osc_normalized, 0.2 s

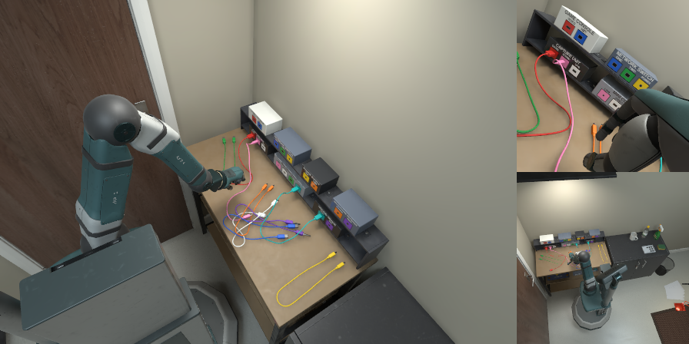R 192 -429 116, 15 -17 -97, 10 -98 18, 11, tips 15 28 124, 15 65 126, 7 44 74. Base. Camera -416 -143 977, 55 -35 -76, -51 -86 3

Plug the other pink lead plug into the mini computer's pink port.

[-0.075, 0.047, -0.026, 0.075, -0.227, -0.280, 0.77, 0.000, 0.000, 0.000, 0.000, 0.000, 0.000, 0.000, 0.000, 0.000, 0.000, 0.000, 0.000]
